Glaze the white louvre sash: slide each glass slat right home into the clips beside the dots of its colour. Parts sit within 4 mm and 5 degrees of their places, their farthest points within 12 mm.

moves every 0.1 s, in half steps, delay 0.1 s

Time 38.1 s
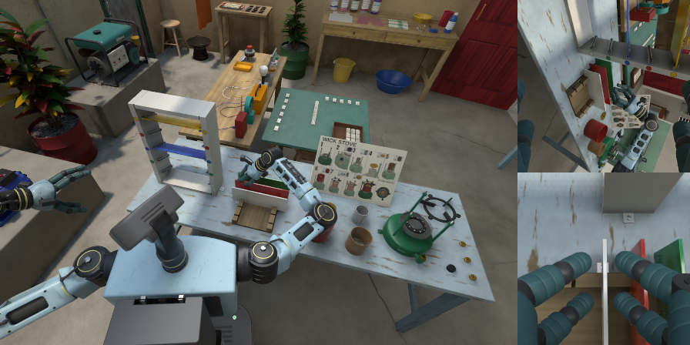C548 R495731443447583516525498597016t518483630i519516631m481516631r481484631e565700371 L369671376550555567526417549112t519566631i519434631m481434631r481566631e340690280

hold
hold
hold
R513508495
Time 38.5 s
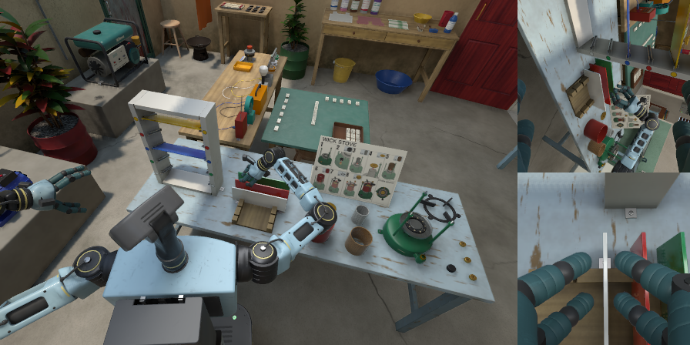C548 R496732444447583514525500597016t518483630i519516631m481516631r481484631e565700371 L369671376550555567526417549112t519566631i519434631m481434631r481566631e341690280

R527518492502502499500
R548536487504502499500
R563548481506504500500
R573558480508504499500
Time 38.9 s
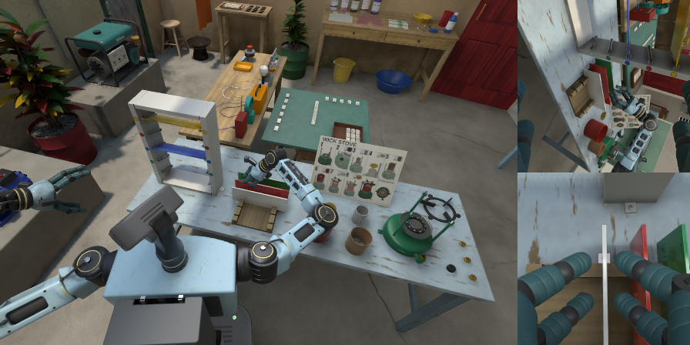C548 R499734443447583515526499597016t518483630i519516631m481516631r481484631e567701369 L369671376550555567526417549112t519566631i519434631m481434631r481566631e340690280

R573562478508504497500e536496442
R560564483506504498500e526500454
R542564487e516502469
R524562491502502499500
